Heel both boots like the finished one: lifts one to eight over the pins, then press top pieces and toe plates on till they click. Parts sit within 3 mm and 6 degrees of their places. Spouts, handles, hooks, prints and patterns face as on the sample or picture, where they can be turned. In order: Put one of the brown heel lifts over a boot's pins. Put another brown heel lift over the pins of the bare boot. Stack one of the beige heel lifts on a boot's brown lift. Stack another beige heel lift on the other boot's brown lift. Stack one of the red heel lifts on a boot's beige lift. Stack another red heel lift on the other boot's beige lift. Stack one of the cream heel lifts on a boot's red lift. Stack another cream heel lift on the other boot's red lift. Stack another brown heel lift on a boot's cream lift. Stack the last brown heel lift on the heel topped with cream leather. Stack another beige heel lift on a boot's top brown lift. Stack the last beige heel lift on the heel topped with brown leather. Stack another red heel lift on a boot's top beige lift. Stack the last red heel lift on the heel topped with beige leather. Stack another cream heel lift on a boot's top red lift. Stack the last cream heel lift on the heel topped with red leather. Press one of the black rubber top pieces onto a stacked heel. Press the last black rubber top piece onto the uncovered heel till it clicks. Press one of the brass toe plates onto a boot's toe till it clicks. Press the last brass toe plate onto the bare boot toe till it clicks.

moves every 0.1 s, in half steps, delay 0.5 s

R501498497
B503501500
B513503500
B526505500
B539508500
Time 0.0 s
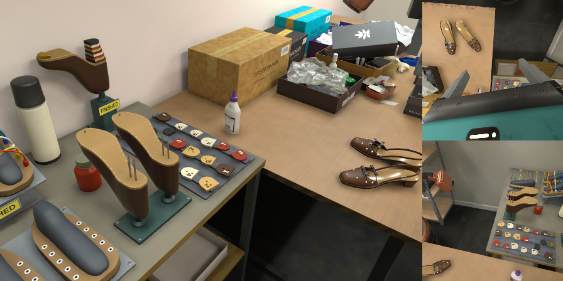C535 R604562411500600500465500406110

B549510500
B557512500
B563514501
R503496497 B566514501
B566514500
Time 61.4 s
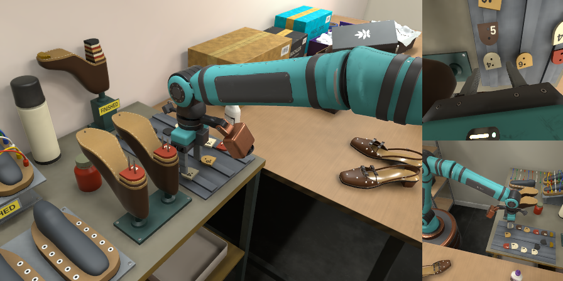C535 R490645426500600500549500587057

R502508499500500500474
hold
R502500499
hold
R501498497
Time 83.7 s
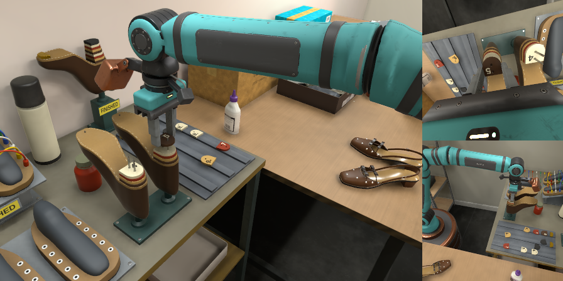C535 R476609403500600500441500419038

R502498499500500500513
R502494499
R502484499
R501466497
R501436497
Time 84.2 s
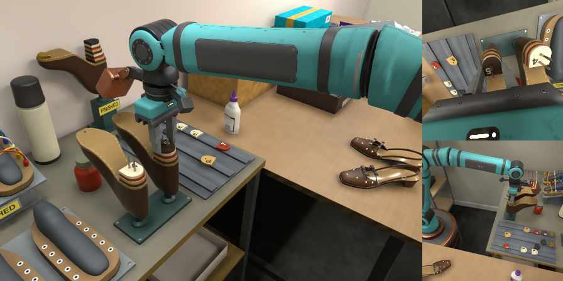C535 R476613403500600500441500419038

R498406501500502500500
R490380517500512500500
R478370538500524500500
R459392571500542500500
R443426599500560500497
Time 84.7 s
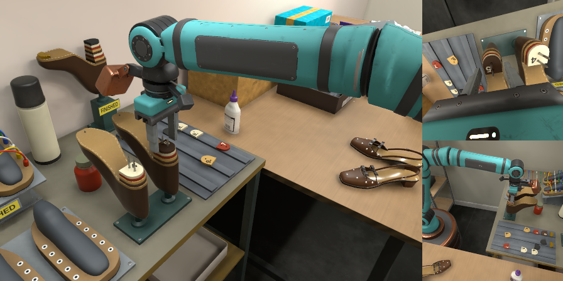C535 R476611403500600500441500419051

R429476621500574500500
R424518634500584500500
R422554635502590499500
R425578632502592499500
R429598621502592499500
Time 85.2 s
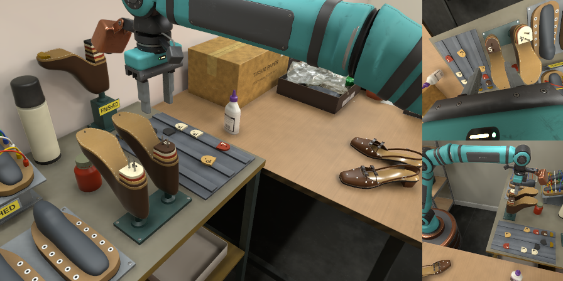C535 R472588410500600500430500428050

R436612612500592500500
R442624600500592500500
R448634591500590500500
R456644579502586499500
R463648565502578499500
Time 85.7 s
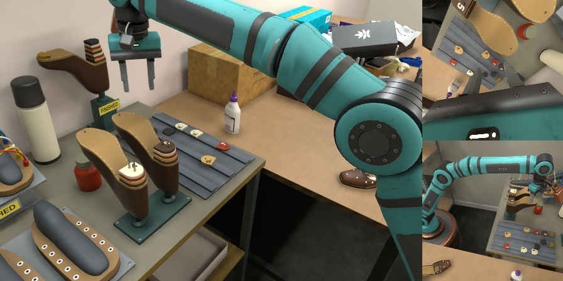C535 R457595437500600500402500480048

R473640547502560499500
R483626530501540502500
R491598515501522502500
R496566506
R501534502
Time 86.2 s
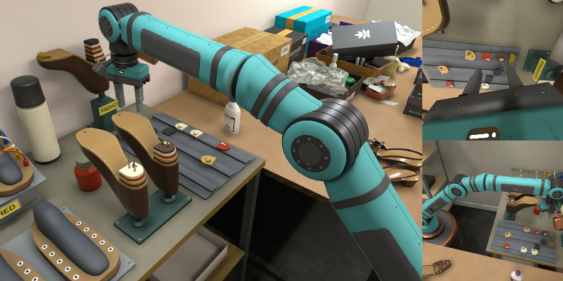C535 R446621456500600499409500541048

hold
R502502499
hold
hold
R501502497
